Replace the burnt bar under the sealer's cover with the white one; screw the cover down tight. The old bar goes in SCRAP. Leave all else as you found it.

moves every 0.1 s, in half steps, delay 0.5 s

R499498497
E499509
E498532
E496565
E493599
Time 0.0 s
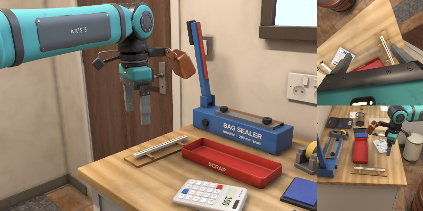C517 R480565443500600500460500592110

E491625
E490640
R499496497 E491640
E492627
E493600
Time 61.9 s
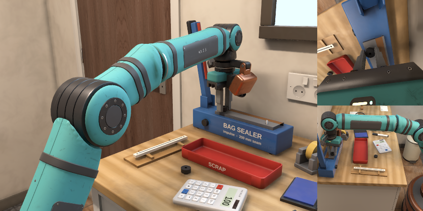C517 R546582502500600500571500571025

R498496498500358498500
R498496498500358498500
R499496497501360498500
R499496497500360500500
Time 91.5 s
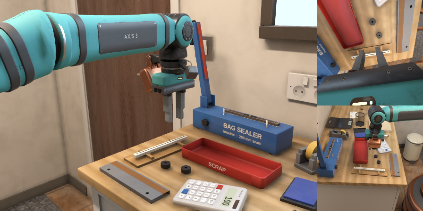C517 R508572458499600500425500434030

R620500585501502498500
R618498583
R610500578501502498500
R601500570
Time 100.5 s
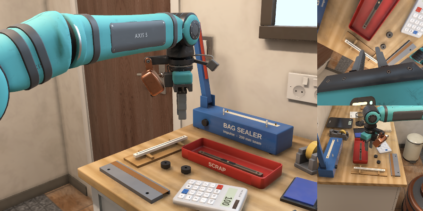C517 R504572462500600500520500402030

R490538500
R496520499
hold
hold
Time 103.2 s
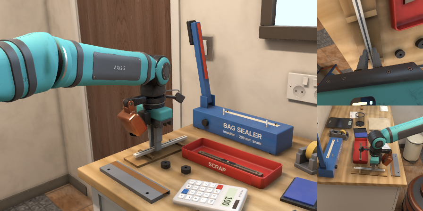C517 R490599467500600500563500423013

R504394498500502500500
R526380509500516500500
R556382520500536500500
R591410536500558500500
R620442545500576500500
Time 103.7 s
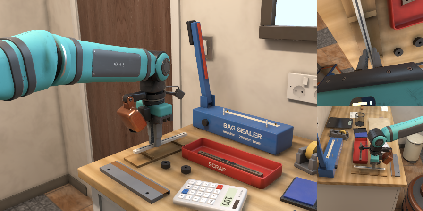C517 R489591467500600500563500423013

R636470553500586500500
R646486556501592498500
R648494557501592498500
R650498558500594498500
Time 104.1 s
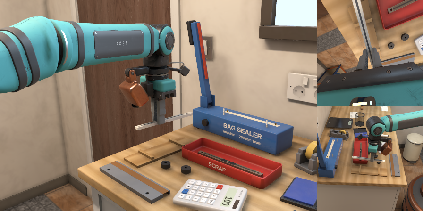C517 R496575470500600500551500414013

R649500558500594498500
R649500557500594498500
R649500557502592500500
R644502556502590499500
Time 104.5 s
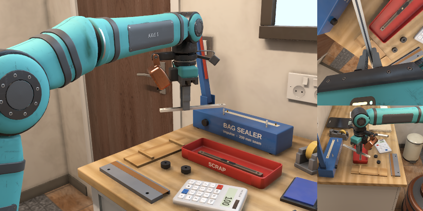C517 R518571479500600500505500400013

R624520548502578499500
R596540537499562498500
R561552522499540498500
R533552510
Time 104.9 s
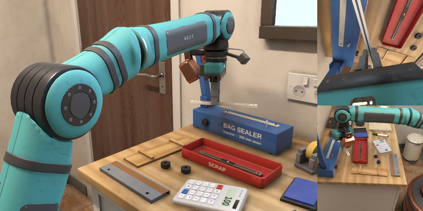C517 R542571489500600499455499410013

R511536502501508499500
hold
hold
hold
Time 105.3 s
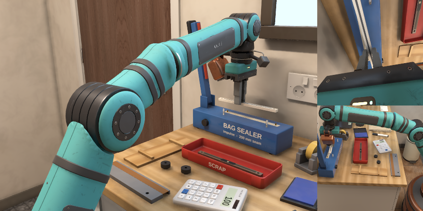C517 R559577496500600499426499433013

hold
hold
hold
R500498497
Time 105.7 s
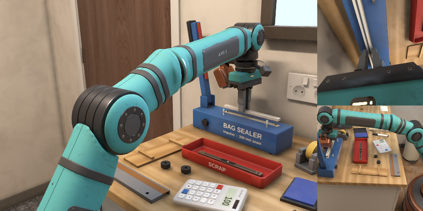C517 R561581496500600500423500436013

R500502497502500501500
R500506497
R500508497
R500510497
R500510497
R500512497
R497510497
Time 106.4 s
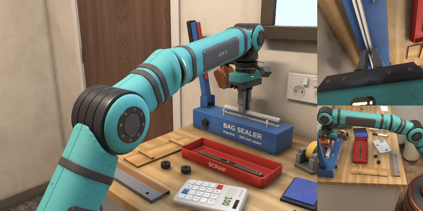C517 R561582496500600500423500436013

R497506497
hold
hold
R500502497502500501515
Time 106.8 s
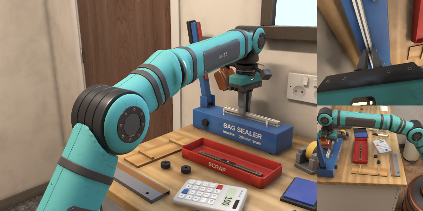C517 R561584496499600500423500436013

hold
hold
hold
hold
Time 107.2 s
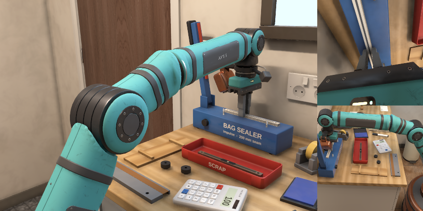C517 R561585496500600500423500436013

hold
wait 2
R500478497
R498456496
R489432491
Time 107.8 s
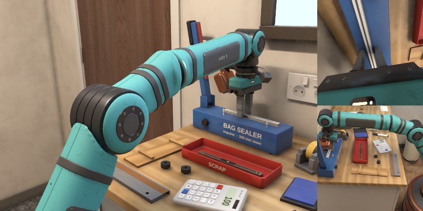C517 R561586496499600501423500436028

R477420481500500500540
R448430462500500500540
R422450440500500500540
R398470425500498500525
R386482415
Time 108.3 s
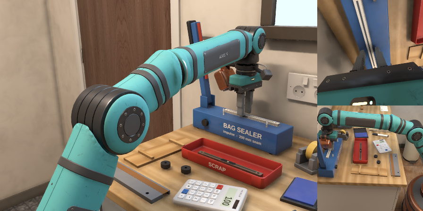C517 R561581496499600501423500436028

R380492412
R379496411
R379498410500498500500
R378498409
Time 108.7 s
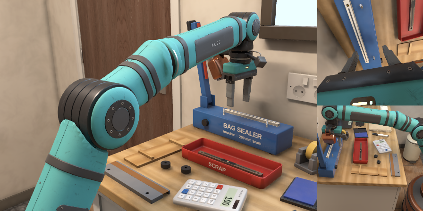C517 R549572487499600501424500435076

R378498409
R378496408500498500500
R380496409
R379496411
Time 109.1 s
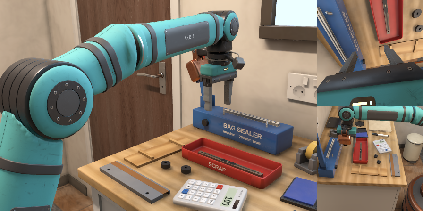C517 R530572474500600501424500435076

R379496410
R379496410499498502500
R378498409
R378502411
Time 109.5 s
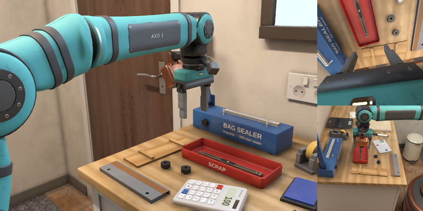C517 R513572461500600501425500434076

R386516414500498500500
R394534421
R417560436
R438576455
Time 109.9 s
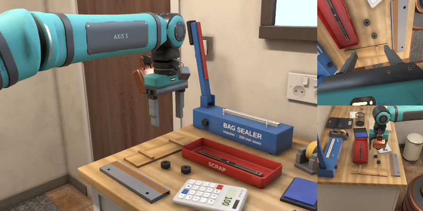C517 R494572448500600500425500433076

R465578473
R481566485
R491542492
hold
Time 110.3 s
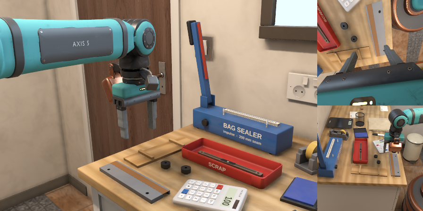C517 R477576435500600500426501433076

R499506499
hold
hold
hold
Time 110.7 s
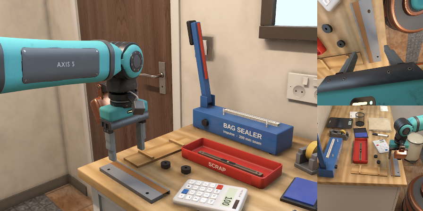C517 R473588432500600500426500433076

R499516499
R499534499
R499552499
R500558497
R500558497
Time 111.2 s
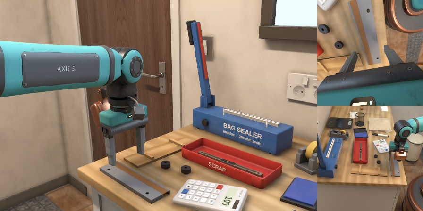C517 R473589432500600500426500433076

R500552497
R499534499
hold
R499504499
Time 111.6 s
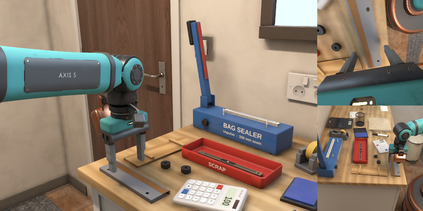C517 R473596432500600500426500433076

hold
R500498497500500500460
R499498499500500500460
R499498499500500500460
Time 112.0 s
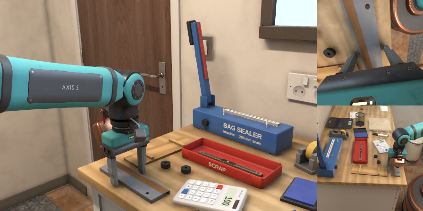C517 R473603432500600500426500433076

R499498499500500500490
R499498499500500500490
R499498499500500500490
hold
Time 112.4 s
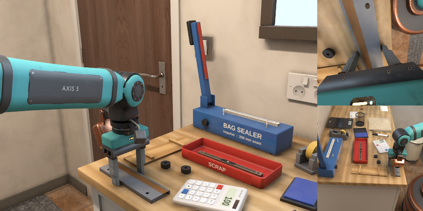C517 R473603432500600500426500433057

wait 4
R500478497
R500456497
R500424497
R499398499
R506378503
R519370512
R548384533
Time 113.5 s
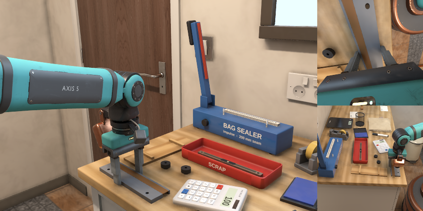C517 R473602432500600500426500433057

R576408553499502499500
R601442570
R614468576
R619484580500502500500
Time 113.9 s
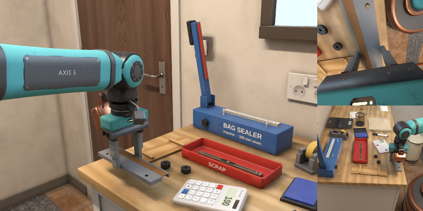C517 R474584433500600500426500433057

R621492581
R622496582
R624498583501502499500
R623498582
